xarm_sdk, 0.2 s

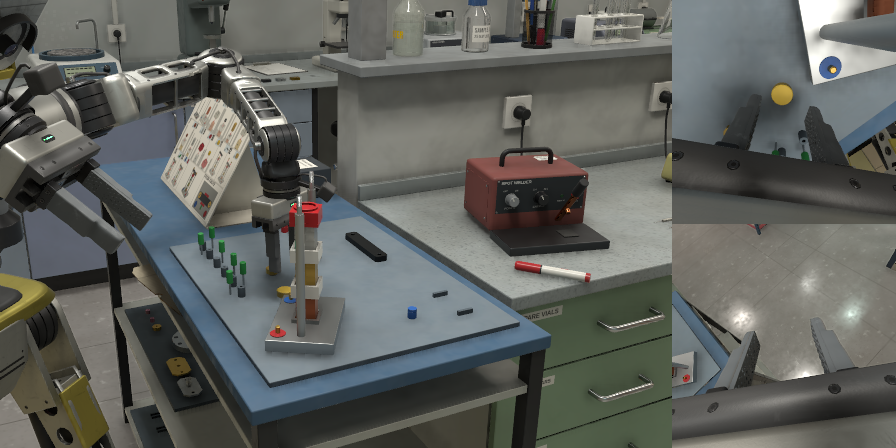R 459 -243 343, 77 14 -62, 18 -98 0, 55. L 380 307 80, 4 -1 -100, -24 -97 0, 47. Base. Camera 903 -836 607, -33 88 -34, 94 35 0
right.set_servo_cartesian([459.3, -243.3, 342.8, 179.7, -51.8, 10.4])
right.set_gripper_position(423)
left.set_servo_cartesian([380.1, 306.9, 79.6, -179.9, -2.1, -14.1])
left.set_gripper_position(366)
base.move(0.0, 0.0, 0.0)

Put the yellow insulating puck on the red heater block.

right.set_servo_cartesian([459.2, -243.6, 343.4, 179.7, -51.8, 10.4])
left.set_servo_cartesian([377.1, 308.3, 70.0, -179.7, -0.4, -14.4])
